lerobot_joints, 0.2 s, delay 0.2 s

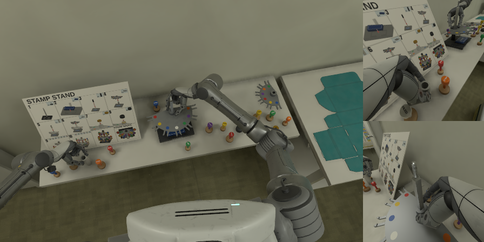R joints 34 29 -32 89 72 -63 12, 642 -73 107, -36 48 -80, 83 56 -4, 15, tips 15 29 134, 21 72 136, 7 48 68, -11 46 61. L joints 27 74 -55 102 107 -30 -13, 527 354 68, -22 -38 -90, -87 50 0, 12, tips 15 -31 135, 16 -72 136, 7 -47 80, -11 -44 71. Torso joints 813. Base. Camera 81 28 1144, 43 -11 -90, -25 -97 0
{"right_j1.pos": 33.9, "right_j2.pos": 28.8, "right_j3.pos": -31.8, "right_j4.pos": 88.6, "right_j5.pos": 72.2, "right_j6.pos": -62.5, "right_j7.pos": 12.3, "right_grip.pos": 14, "right_thumb_x.pos": 15.0, "right_thumb_y.pos": 29.0, "right_thumb_z.pos": 134.0, "right_index_x.pos": 21.2, "right_index_y.pos": 71.9, "right_index_z.pos": 135.8, "right_middle_x.pos": 7.3, "right_middle_y.pos": 48.4, "right_middle_z.pos": 67.6, "right_ring_x.pos": -10.9, "right_ring_y.pos": 46.4, "right_ring_z.pos": 60.6, "left_j1.pos": 27.5, "left_j2.pos": 73.9, "left_j3.pos": -54.8, "left_j4.pos": 102.0, "left_j5.pos": 107.3, "left_j6.pos": -30.3, "left_j7.pos": -13.1, "left_grip.pos": 11, "left_thumb_x.pos": 15.3, "left_thumb_y.pos": -31.3, "left_thumb_z.pos": 134.6, "left_index_x.pos": 16.3, "left_index_y.pos": -71.6, "left_index_z.pos": 135.8, "left_middle_x.pos": 7.0, "left_middle_y.pos": -47.0, "left_middle_z.pos": 80.0, "left_ring_x.pos": -10.7, "left_ring_y.pos": -43.7, "left_ring_z.pos": 71.4, "t1.pos": 812.6, "forward.pos": 0.0, "left.pos": 0.0, "turn_left.pos": 0.0}

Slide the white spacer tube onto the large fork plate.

{"right_j1.pos": 34.0, "right_j2.pos": 28.7, "right_j3.pos": -31.8, "right_j4.pos": 88.3, "right_j5.pos": 72.4, "right_j6.pos": -62.5, "right_j7.pos": 12.0, "right_grip.pos": 21, "right_thumb_x.pos": 14.0, "right_thumb_y.pos": 22.3, "right_thumb_z.pos": 133.6, "right_index_x.pos": 20.6, "right_index_y.pos": 78.1, "right_index_z.pos": 135.7, "right_middle_x.pos": 7.3, "right_middle_y.pos": 47.9, "right_middle_z.pos": 71.1, "right_ring_x.pos": -10.9, "right_ring_y.pos": 45.5, "right_ring_z.pos": 63.1, "left_j1.pos": 27.4, "left_j2.pos": 73.9, "left_j3.pos": -54.8, "left_j4.pos": 102.1, "left_j5.pos": 107.2, "left_j6.pos": -30.2, "left_j7.pos": -13.0, "left_grip.pos": 0, "left_thumb_x.pos": 16.4, "left_thumb_y.pos": -43.7, "left_thumb_z.pos": 130.6, "left_index_x.pos": 18.4, "left_index_y.pos": -58.6, "left_index_z.pos": 131.9, "left_middle_x.pos": 7.0, "left_middle_y.pos": -47.0, "left_middle_z.pos": 76.4, "left_ring_x.pos": -10.7, "left_ring_y.pos": -43.7, "left_ring_z.pos": 68.4, "t1.pos": 812.6, "forward.pos": 0.0, "left.pos": 0.0, "turn_left.pos": 0.0}
